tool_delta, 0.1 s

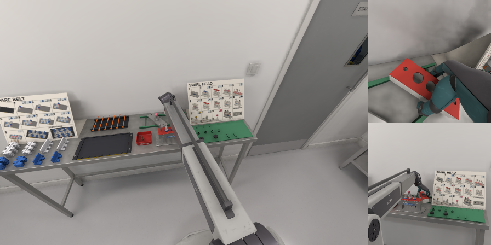R -68 750 875, -16 99 -3, 72 14 68, 69, tips 15 6 122, 24 90 123, 6 89 123, -9 31 79, -18 33 70. Base. Head -12 43. Camera 786, 0 68 73, 100 0 0

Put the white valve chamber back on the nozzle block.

R500500500500500500487t500508499i500493500m500492500r500500499l501499500 B500500500
